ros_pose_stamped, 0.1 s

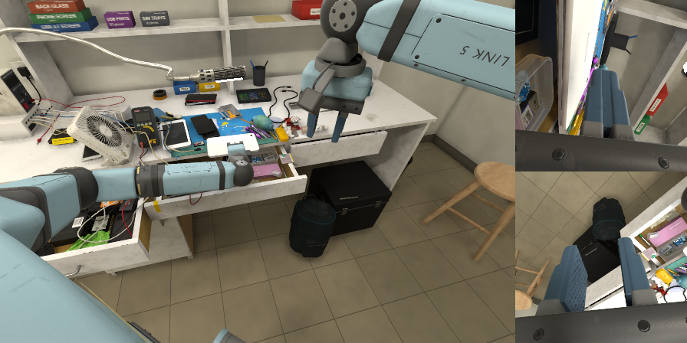R 500 125 328, 0 0 -100, -17 98 0, 32. L 660 456 47, 72 66 -20, 15 14 98, 0. Camera 138 43 555, 62 38 -69, 52 -86 0
right_pose: {position: {x: 0.4998, y: 0.1247, z: 0.3275}, orientation: {x: -0.087, y: 0.996, z: 0.000, w: 0.000}}
right_gripper: {position: 0.0317}
left_pose: {position: {x: 0.6600, y: 0.4558, z: 0.0467}, orientation: {x: 0.310, y: 0.711, z: 0.578, w: 0.254}}
left_gripper: {position: 0.0000}

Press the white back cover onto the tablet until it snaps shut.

right_pose: {position: {x: 0.4999, y: 0.1246, z: 0.3275}, orientation: {x: -0.087, y: 0.996, z: 0.001, w: 0.000}}
left_pose: {position: {x: 0.6694, y: 0.4654, z: 0.0505}, orientation: {x: 0.340, y: 0.776, z: 0.487, w: 0.211}}
